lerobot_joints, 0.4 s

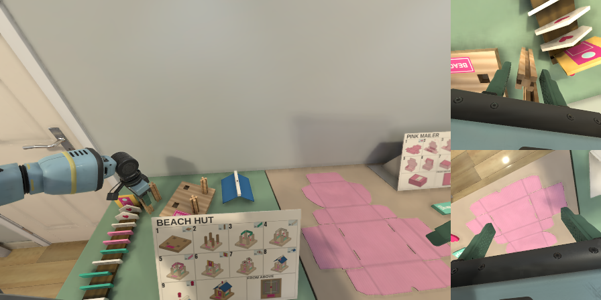R joints 11 80 27 122 92 -112 30, 324 -468 333, 1 -1 -100, 1 100 -1, 110. L joints 104 55 -113 85 89 -63 3, 505 390 96, 0 0 -100, 47 88 0, 49. Torso joints 470. Base. Head 5 38. Camera 157 8 662, 79 7 -62, 9 -100 0
{"right_j1.pos": 11.0, "right_j2.pos": 80.3, "right_j3.pos": 27.4, "right_j4.pos": 122.3, "right_j5.pos": 91.9, "right_j6.pos": -112.0, "right_j7.pos": 30.1, "right_grip.pos": 100, "left_j1.pos": 103.8, "left_j2.pos": 54.6, "left_j3.pos": -112.9, "left_j4.pos": 85.3, "left_j5.pos": 89.4, "left_j6.pos": -63.4, "left_j7.pos": 3.0, "left_grip.pos": 44, "t1.pos": 469.8, "forward.pos": 0.0, "left.pos": 0.0, "turn_left.pos": 0.0, "pan.pos": 5.1, "tilt.pos": 38.0}

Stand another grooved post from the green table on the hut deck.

{"right_j1.pos": 11.0, "right_j2.pos": 80.3, "right_j3.pos": 27.4, "right_j4.pos": 122.3, "right_j5.pos": 91.9, "right_j6.pos": -111.9, "right_j7.pos": 30.1, "right_grip.pos": 100, "left_j1.pos": 103.8, "left_j2.pos": 54.5, "left_j3.pos": -112.8, "left_j4.pos": 85.4, "left_j5.pos": 89.4, "left_j6.pos": -63.4, "left_j7.pos": 3.2, "left_grip.pos": 0, "t1.pos": 469.7, "forward.pos": 0.1, "left.pos": 0.0, "turn_left.pos": 0.0, "pan.pos": 5.0, "tilt.pos": 38.0}
